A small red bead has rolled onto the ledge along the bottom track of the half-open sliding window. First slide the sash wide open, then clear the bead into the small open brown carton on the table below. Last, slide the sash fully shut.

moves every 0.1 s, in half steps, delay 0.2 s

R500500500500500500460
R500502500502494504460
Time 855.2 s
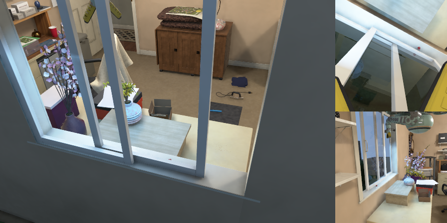C537 R431589516500600498595500531087e465537540

R498504499504484508460
R498508496508472516460e533520480
R496510495509460524461
R498510493511452528500e553532477
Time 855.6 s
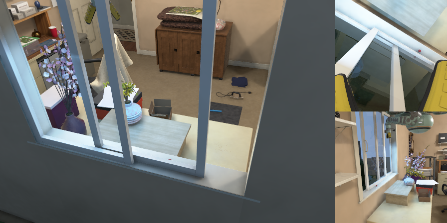C537 R431589516497600500593503538076e466538539

R496512495513452530500
R499512494514450528500e552540487
R499514494513450530500e551550496
R500512493514450528500
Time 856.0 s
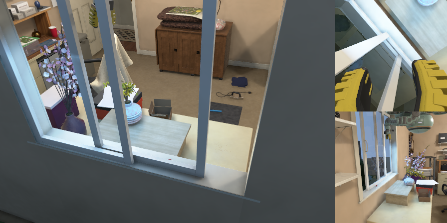C537 R430592515478597503574515565044e475544535

R502514494514450528500
R505514494512454524500
R502508494509464522500e520546530
R504508495508470516500e498548536
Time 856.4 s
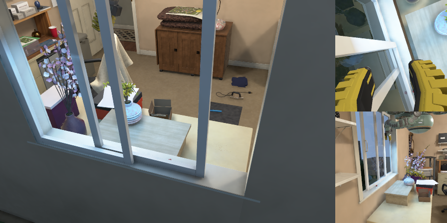C537 R431595514459591500543519588043e484555536

R505512496506472515500e483552545
R512518494508468513500e476552555
R516524495509462514500e473550559
R524528495511458516500e477544560
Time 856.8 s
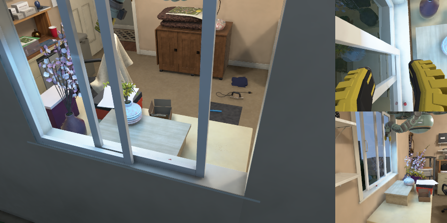C537 R432596513449586494520519596043e485564543

R532534494511456516500e484542558
R542536491511456516500e490548553
R554538491508456513500
R567538488504456511500
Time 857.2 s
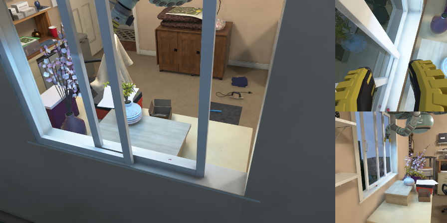C537 R439602511441579483484510598043e481576557

R583542483503458510500e521550531
R601542476500460507500
R616538470496462505500
R621532466496466502500
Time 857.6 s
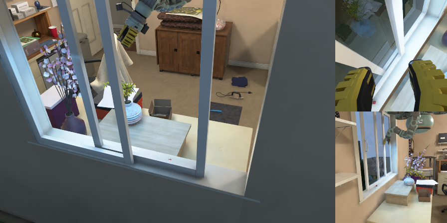C537 R456610508442574467455504589043e485586564

R622524462495468504500
R621516456495470504500
R621512453493470502500
R620506451493470502500
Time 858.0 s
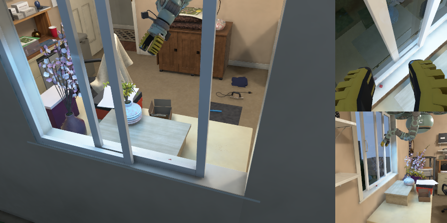C537 R481616501449572452435504576043e495592563

R620504451494468505500
R620502448494468508500e555500464
R618498447494468508500
R618494444494466508500
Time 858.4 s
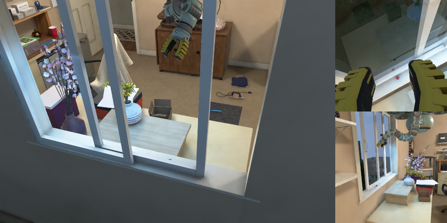C537 R502617492457568440421505562043e503593558

R611492446494468508500
R601492449494470508500
R581492459495476506500
R560492470494482505500
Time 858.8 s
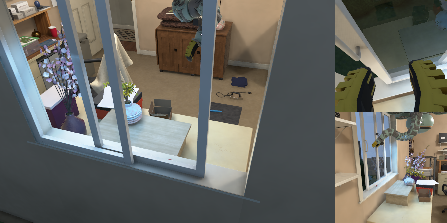C537 R528617480469563429409501540043e519593549

R531496486498490503500
R512498494
hold
R498500499
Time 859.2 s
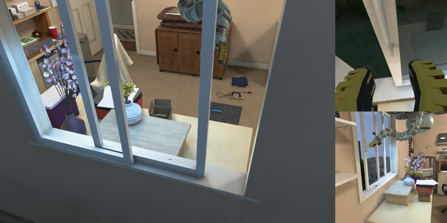C537 R537616476474561425405500532043e525593546

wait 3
R498500499
hold
hold
R498500496
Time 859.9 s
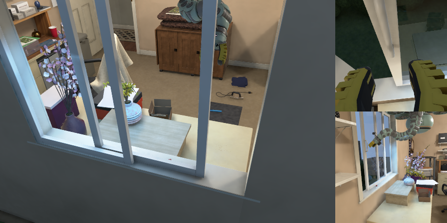C537 R536615475474561425405500532043e525593546

R492500481497500500500
R487500465
R482498454496500502500
R485496451
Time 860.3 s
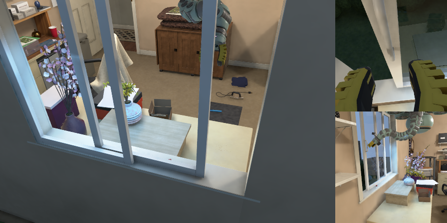C537 R535616472474560425405500532043e525593545

R484498458
R489498469497498500500
R493498482
hold
